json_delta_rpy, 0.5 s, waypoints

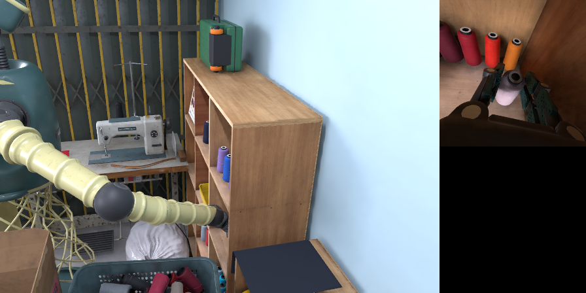R 996 -320 115, 82 -10 -57, -13 -99 0, 43. Base. Camera 614 -1480 1108, 16 89 -42, 99 -17 2

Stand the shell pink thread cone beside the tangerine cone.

{"arm": {"position": {"x": 9.5, "y": -2.9, "z": -1.5}, "rotation": {"roll": -0.4, "pitch": -0.1, "yaw": -0.5}, "grip": 0.27}}
